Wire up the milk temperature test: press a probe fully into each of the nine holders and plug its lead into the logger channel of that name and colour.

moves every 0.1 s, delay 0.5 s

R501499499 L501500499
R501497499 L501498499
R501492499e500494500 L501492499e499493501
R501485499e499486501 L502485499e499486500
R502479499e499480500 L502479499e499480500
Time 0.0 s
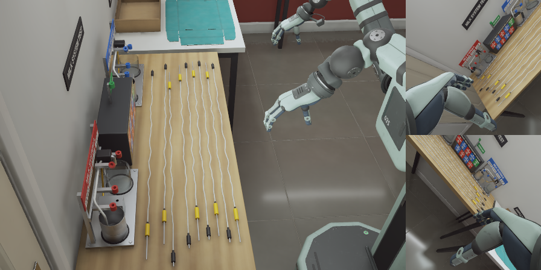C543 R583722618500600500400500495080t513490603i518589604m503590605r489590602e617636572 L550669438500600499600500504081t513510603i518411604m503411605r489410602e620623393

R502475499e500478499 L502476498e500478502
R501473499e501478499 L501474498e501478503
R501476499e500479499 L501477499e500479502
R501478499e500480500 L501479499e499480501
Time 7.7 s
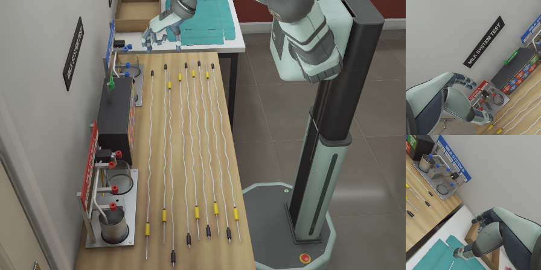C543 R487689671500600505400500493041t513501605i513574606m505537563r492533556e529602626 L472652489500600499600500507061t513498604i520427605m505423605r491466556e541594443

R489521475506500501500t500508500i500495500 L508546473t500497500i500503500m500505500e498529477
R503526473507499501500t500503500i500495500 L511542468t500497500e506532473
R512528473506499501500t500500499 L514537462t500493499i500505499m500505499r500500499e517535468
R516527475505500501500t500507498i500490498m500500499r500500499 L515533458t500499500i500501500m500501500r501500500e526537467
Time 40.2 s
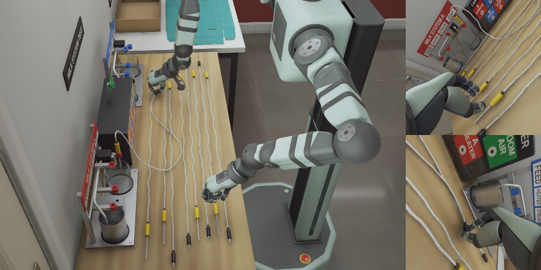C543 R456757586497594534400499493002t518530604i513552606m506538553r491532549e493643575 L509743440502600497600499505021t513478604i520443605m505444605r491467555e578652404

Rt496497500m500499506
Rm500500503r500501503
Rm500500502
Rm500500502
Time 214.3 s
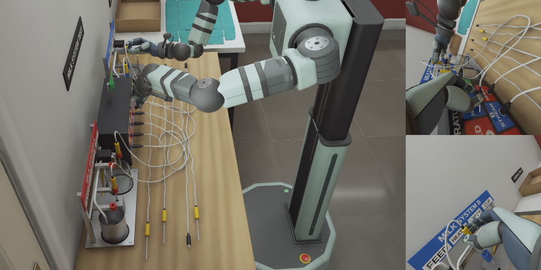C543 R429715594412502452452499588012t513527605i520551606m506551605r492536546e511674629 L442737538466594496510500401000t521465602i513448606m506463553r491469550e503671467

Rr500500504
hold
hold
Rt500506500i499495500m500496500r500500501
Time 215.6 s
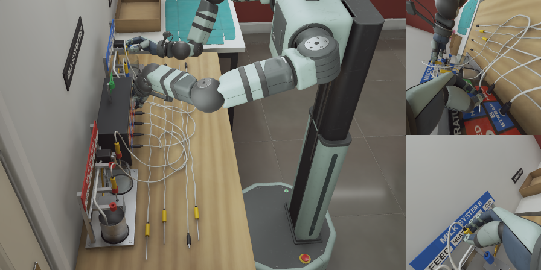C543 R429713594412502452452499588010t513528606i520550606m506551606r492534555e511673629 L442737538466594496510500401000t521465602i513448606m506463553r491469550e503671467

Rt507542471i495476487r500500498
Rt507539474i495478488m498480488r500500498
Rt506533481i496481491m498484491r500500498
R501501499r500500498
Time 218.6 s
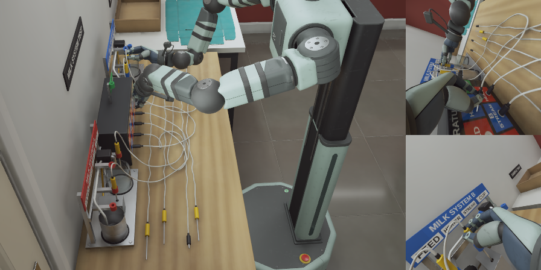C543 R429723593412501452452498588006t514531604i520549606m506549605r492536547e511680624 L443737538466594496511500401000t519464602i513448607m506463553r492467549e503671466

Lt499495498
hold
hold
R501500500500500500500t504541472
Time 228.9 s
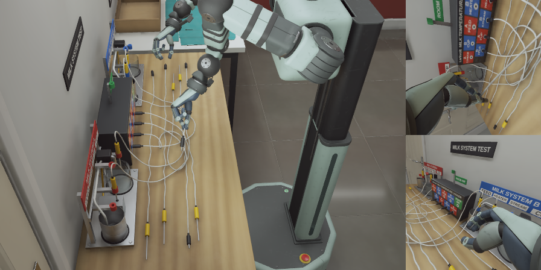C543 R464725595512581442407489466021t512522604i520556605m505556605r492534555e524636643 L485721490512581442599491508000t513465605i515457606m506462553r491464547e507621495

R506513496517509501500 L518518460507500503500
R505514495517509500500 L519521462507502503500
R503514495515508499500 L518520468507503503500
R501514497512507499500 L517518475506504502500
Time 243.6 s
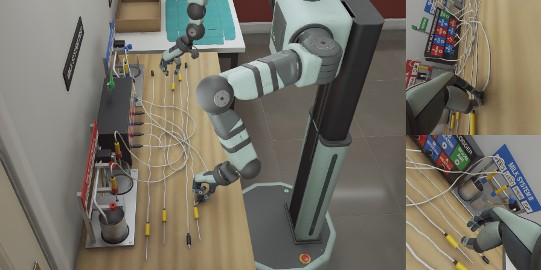C543 R470741594501600503400501496021t512522604i520556605m505556605r492534555e505627620 L498759452479594473581500441000t512470604i514452605m505463560r492466553e506654447

hold
hold
Lt504485494i502511497
Lt503486494
Lt503487494
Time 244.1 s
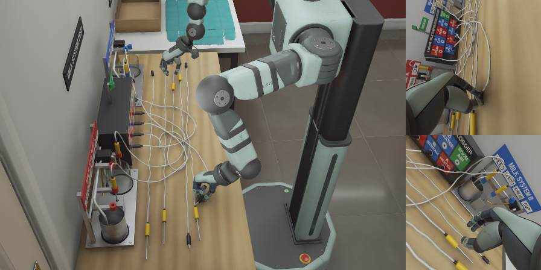C543 R470741594501600502400501496021t512522604i520556605m505556605r492534555e505627620 L498759452479594473581500441001t512470605i513451605m505463557r492467551e506654447

hold
hold
hold
Le502497494
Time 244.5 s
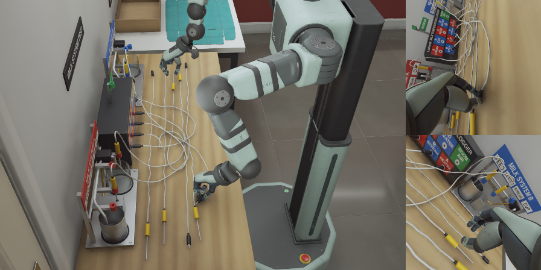C543 R470741594501600502400501496021t512522604i520556605m505556605r492534555e505627620 L499759452479594473581500441000t512467604i513448606m505463556r492468549e506654447

Le509493480
Le516492471
Le519493469
Le521495468
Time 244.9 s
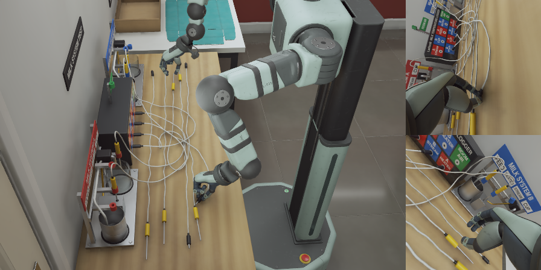C543 R470741594501600502400501496021t512522604i520556605m505556605r492534555e505627620 L498758452479594473581501441000t513466603i513448606m505463556r492468549e506654447

Le523497469
Le524499472
Le526503474
L501499499e527503475
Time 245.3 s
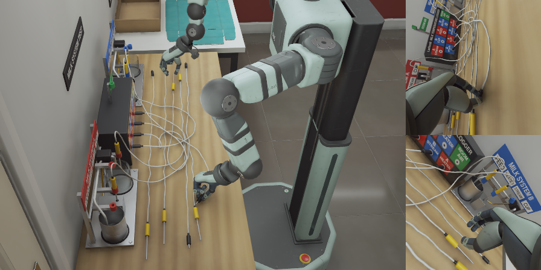C543 R470741594501600502400501496021t512522604i520556605m505556605r492534555e505627620 L498759453479594473581501441000t513466603i513448606m505463556r492468549e510652440

Re499500499 L500489500500501500500e521493483
L498476503500502500500e511479493
L496462508499504500500
L495453512499506500500
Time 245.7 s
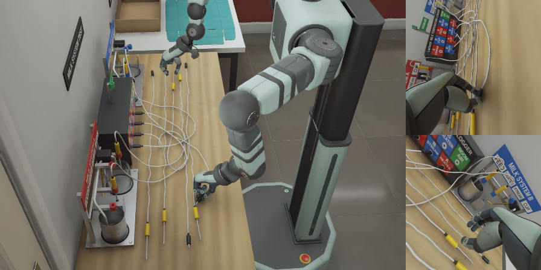C543 R470741594501600502400501496021t512522604i520556605m505556605r492534555e506627620 L499759453479594473581501441000t513466603i513448606m505463556r492468549e520651426

L491455522496509499500
L488463533493511497500
L485471542491513497500
L484477546489514497500
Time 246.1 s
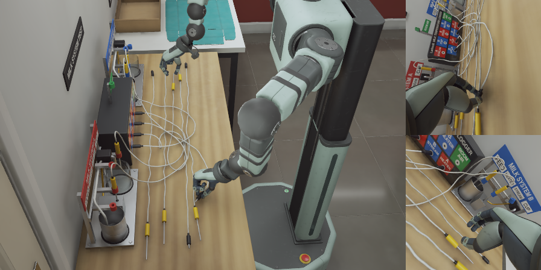C543 R470741594501600503400501496021t512522604i520556605m505556605r492534555e505627620 L498754453479594473580501440000t513466603i513447606m505463556r492468549e529647419

L484480548489515496500
L484481548489515496500
L485482548490514496500
L485483547492514497500
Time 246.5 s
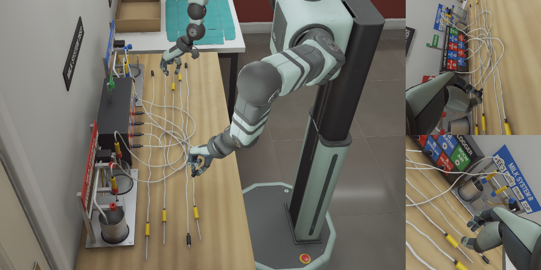C543 R470741594501600503400501496021t512522604i520556605m505556605r492534555e505627620 L494736462477593471571496430000t513466603i513447606m505463556r492468549e526627427

L483488547496514498500
L482494546501513498500
L481498546506512498500
L480501546509512498500
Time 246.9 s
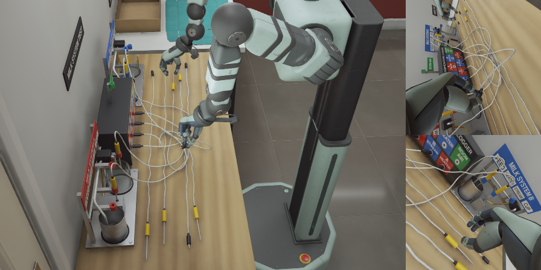C543 R469741594501600503400501496021t512522604i520556605m505556605r492534555e505627620 L486726482474588461554480418000t513466603i513447606m505463556r492468549e514611457

L480503546510512498500
L480504546511512498500
L479510543511511499500
L477518538510509500500
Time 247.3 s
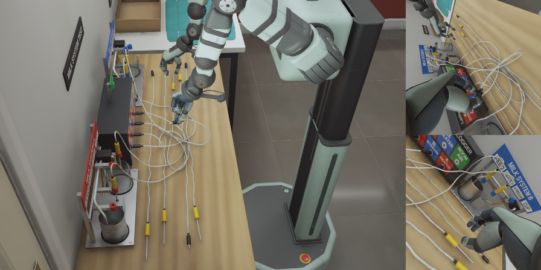C543 R470741595501600502400501496021t512522604i520556605m505556605r492534555e505627620 L478721502469587461536473411000t513466603i513447606m505463556r492468549e514606477

L478524528509507500500
L481525519507504500500
L486521511505502501500
L491514506504502501500
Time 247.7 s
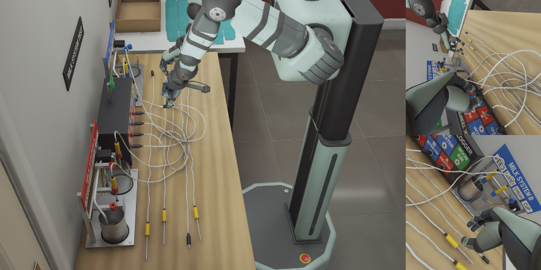C543 R469741594501600502400501496021t512522604i520556605m505556605r492534555e505627620 L468723523467592479519484403000t513466603i513447606m505463556r492468549e509613481

L496507503
L499503500
hold
hold
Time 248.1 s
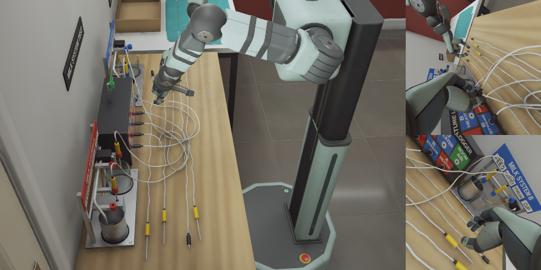C543 R469741595501600502400501496021t512522604i520556605m505556605r492534555e505627620 L458732537467594494508497400000t513466603i513447606m505463556r492468549e502630483

hold
hold
hold
hold
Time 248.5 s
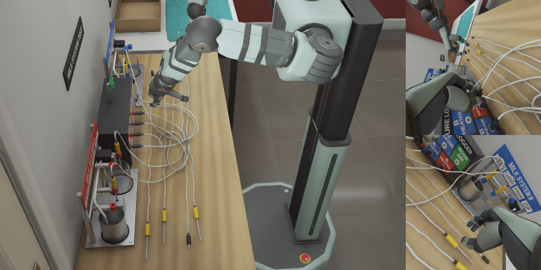C543 R470741594501600502400501496021t512522604i520556605m505556605r492534555e505627620 L455737539466594498506500400000t513466603i513447606m505463556r492468549e501636484

L501498498
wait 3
L489499497500502500500
L477499495500504501500
L477499495500504501500
L484499496500503500500
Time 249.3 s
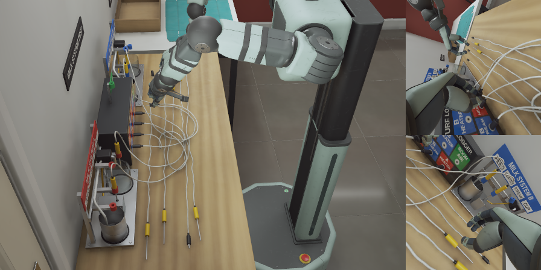C543 R470741594501600502400501496021t512522604i520556605m505556605r492534555e505627620 L455736539466594498506500400000t513466603i513447606m505463556r492468549e501636483

L489499497
L493499498
L496499499
L497499499
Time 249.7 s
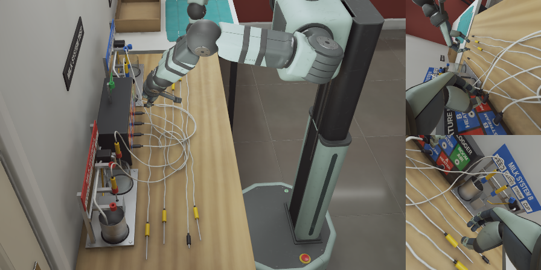C543 R470741594501600502400501496021t512522604i520556605m505556605r492534555e505627620 L449736538465594499503500400000t513466603i513447606m505463556r492468549e500638483

L498499499
hold
hold
L499499497
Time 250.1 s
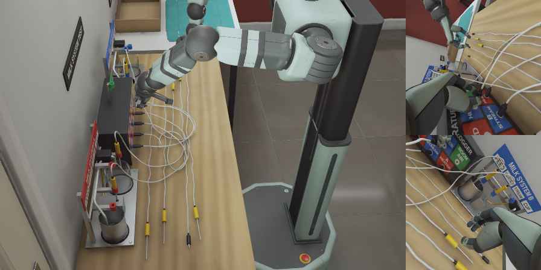C543 R470741594501600502400501496021t512522604i520556605m505556605r492534555e505627620 L444736537466594499501500400000t513466603i513447606m505463556r492468549e500642483

L497498496
L496498496
L496498497
L496499497
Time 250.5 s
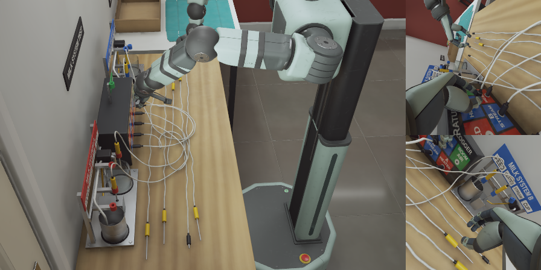C543 R470741594501600502400501496021t512522604i520556605m505556605r492534555e505627620 L443736537466594500501500400000t513466603i514447606m505463556r492468549e500643484

L497499498
L497500499
hold
hold
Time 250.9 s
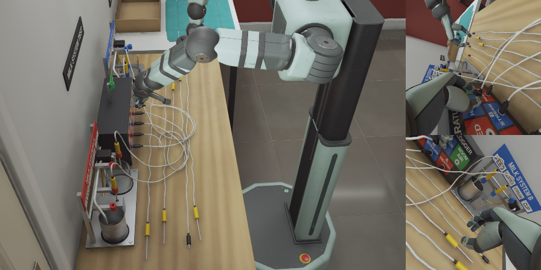C543 R470741595501600502400501496021t512522604i520556605m505556605r492534555e505627620 L442736537466594500501500400000t514465603i514447606m505463556r492468549e500643483

hold
L498498498
L496498497
hold
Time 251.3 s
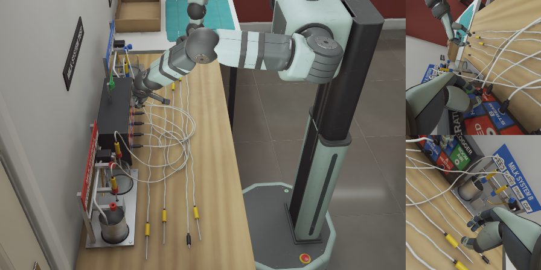C543 R470741594501600502400501496021t512522604i520556605m505556605r492534555e505627620 L442736537466594500501500400000t514465603i514447606m505463556r492468549e499644484

hold
hold
L499498498t500494498i500507498
L501498498t499500500i500501500
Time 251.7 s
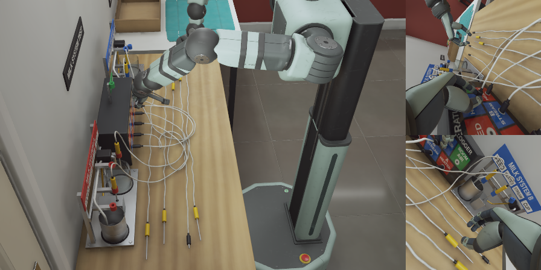C543 R470741594501600502400501496021t512522604i520556605m505556605r492534555e505627620 L441736537466594500501500400000t514465603i514447606m505463556r492468549e499644484

L503499499t500501500i500499500
L504500500
L508501502500498500500t500501500i500499500e501499498
L513501504500496500500
L512501504500496500500
L509501503500497500500t501500500
